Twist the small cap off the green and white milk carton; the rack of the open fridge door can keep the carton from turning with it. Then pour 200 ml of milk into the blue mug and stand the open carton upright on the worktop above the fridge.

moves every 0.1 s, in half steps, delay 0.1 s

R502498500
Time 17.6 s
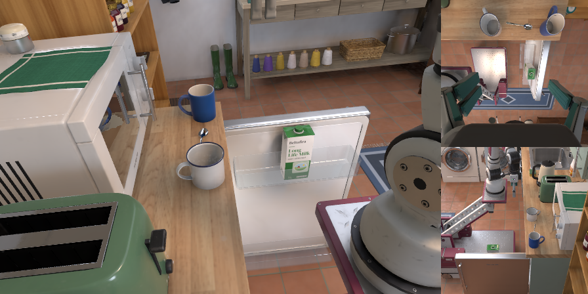C538 R517544411499600500492500600120e556471334

R504502500500510500500
R506508504500524500496
R510518508502542500500
R515528513502564500495
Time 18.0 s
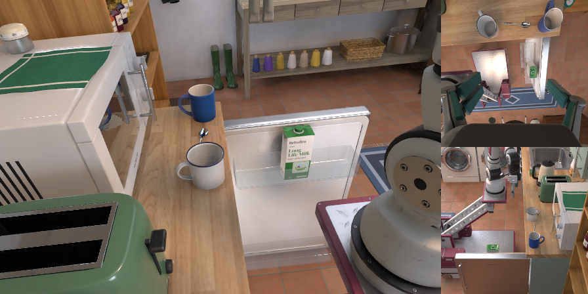C538 R518546412499600500505500600116e556471335

R523536519500584500500
R527546523500598500495
R531554527500604500500
R535562530500608500495
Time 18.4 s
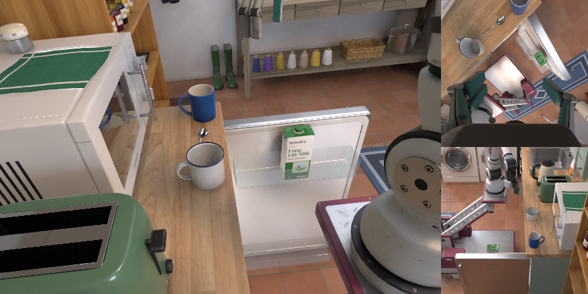C538 R523557418500600500573500569105e554472340

R537564532502608500500
R537566534502608500495
R537566534502610500500
R539568532502610500494
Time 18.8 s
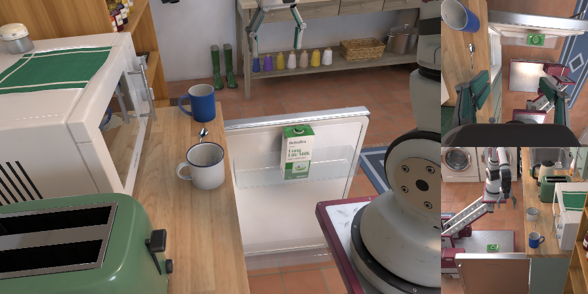C538 R531572425500600500600500494094e550475348

R539568532502610500500
R537566532502608500495e482524549
R537568534500608500500
R537566532502608500495
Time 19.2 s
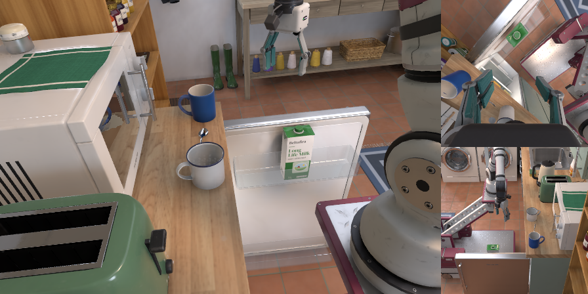C538 R539587433500600499563499423082e546481358

R537568532502610500500
R537566532502608500494
R537566534502610500500
R537566532502608500497
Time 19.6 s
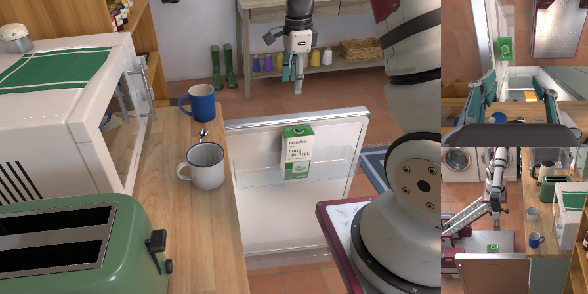C538 R547602440500600500485500401070e538489370

R535568528502608500500
R529568525502608500500e472556551
R523566521502600500500e474554545
R519562513500588500497e476552541
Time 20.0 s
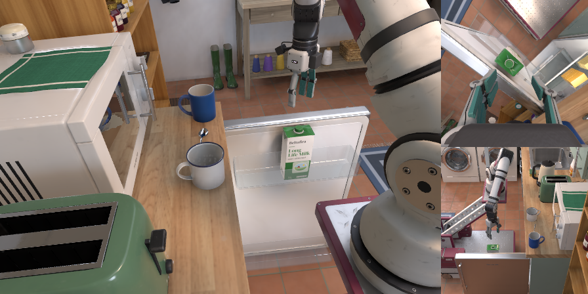C538 R553618446500600500419500442067e532502381

R512554509500568500500e481544531
R508548504502550498500e485538525
R504536500502528498500
R502522498502512500500
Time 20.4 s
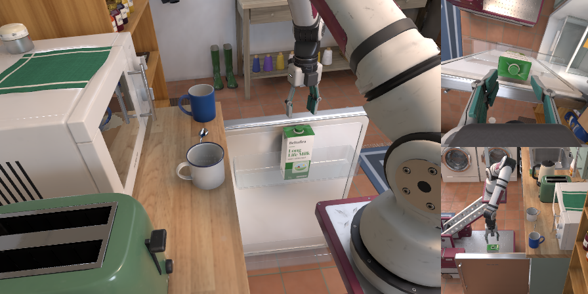C538 R555628448500600500403500476064e529509386

R500512498
hold
hold
hold
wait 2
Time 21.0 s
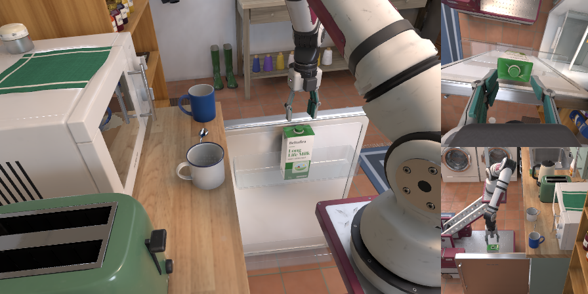C538 R555631448500600500402500478064e528511388

R502494498
hold
hold
R500498498500500500493
R500504498
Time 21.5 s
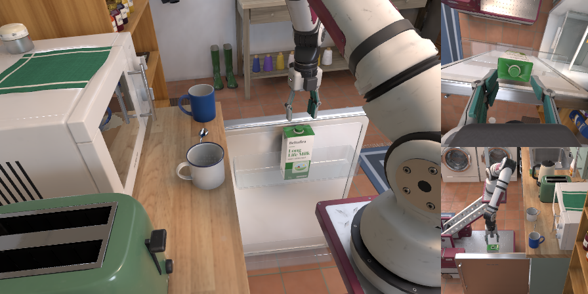C538 R555630448500600500402500478062e528511388

R500510500500500500483
R502522502
R502532502500500500495
R500534500
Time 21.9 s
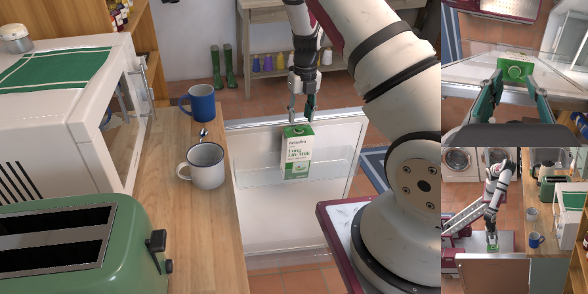C538 R555634448500600500402500478042e528513389

R500528500
R502522500
R502516498
R500508498
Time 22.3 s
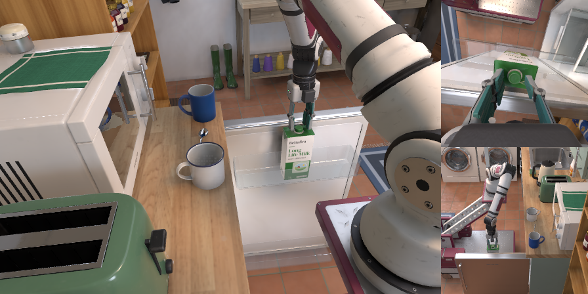C538 R555641449500600500402500478041e528518393

hold
hold
R500496498500500500460
hold
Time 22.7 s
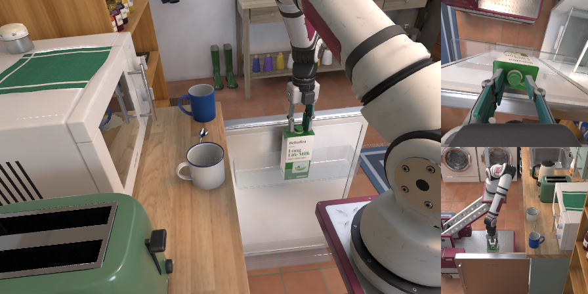C538 R555642449500600500402500478036e528518393

hold
hold
hold
hold
R502496500500484500500
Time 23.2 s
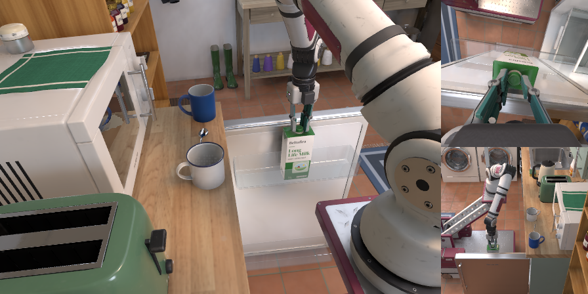C538 R555642449500600500402500478025e528518393

R502496500500464500500
R502496498500448502500
R500496498500438502500
R500496498500430500500
